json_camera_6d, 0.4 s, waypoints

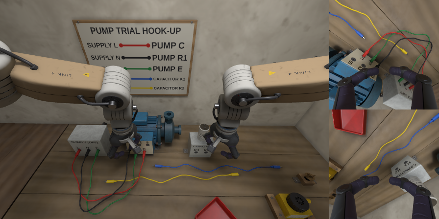R 199 155 547, 11 69 72, -69 -47 55, 19, tips 0 -18 130, 0 18 130. L -140 156 546, -10 69 72, -73 44 -52, 20, tips 0 19 130, 0 -18 130. Base. Head 0 40. Camera 1392, 0 -76 -65
{"right": {"position": [0.199, 0.155, 0.547], "rotation": [-0.712, 0.557, -0.428, -0.695, -0.466, 0.548], "gripper": 0.019, "thumb": [0.000, -0.018, 0.130], "index": [0.000, 0.018, 0.130]}, "left": {"position": [-0.140, 0.156, 0.546], "rotation": [0.678, 0.578, -0.455, -0.729, 0.443, -0.522], "gripper": 0.020, "thumb": [0.000, 0.019, 0.130], "index": [0.000, -0.018, 0.130]}, "base": [0.000, 0.000, 0.000], "head": [-0.001, 0.699]}

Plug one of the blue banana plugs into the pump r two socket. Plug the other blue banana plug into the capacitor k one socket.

{"right": {"position": [0.200, 0.156, 0.546], "rotation": [-0.711, 0.557, -0.428, -0.695, -0.466, 0.548], "gripper": 0.019, "thumb": [0.000, -0.018, 0.130], "index": [0.000, 0.018, 0.130]}, "left": {"position": [-0.139, 0.156, 0.546], "rotation": [0.678, 0.578, -0.455, -0.729, 0.444, -0.522], "gripper": 0.020, "thumb": [0.000, 0.019, 0.130], "index": [0.000, -0.018, 0.131]}, "base": [-0.004, -0.105, -0.016], "head": [-0.001, 0.699]}
